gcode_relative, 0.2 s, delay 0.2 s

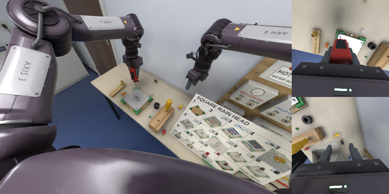R 553 -189 210, 0 0 -100, 67 -74 0, 50. L 615 168 203, 0 0 -100, -34 -94 0, 42. Base. Camera 127 11 635, 58 9 -81, 16 -99 0

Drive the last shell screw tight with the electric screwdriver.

T1 G91 G1 X0.2 Y0.4 Z0.0
T2 G91 G1 X0.6 Y-0.3 Z1.9 A0.3 B0.1 C3.7 S31.7
